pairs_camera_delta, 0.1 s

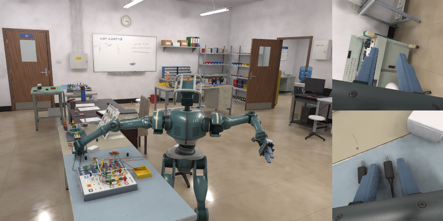R -697 353 2022, -22 46 86, 96 -4 26, 30. L 626 291 1488, -7 56 -83, -20 80 56, 30. Base. Camera 846, 2 -97 -23

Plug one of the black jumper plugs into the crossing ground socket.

R: position x=+0 y=+8 z=+2 | L: position x=+0 y=+0 z=+0 | base forward=+0 left=+0 turn_left=+0.0
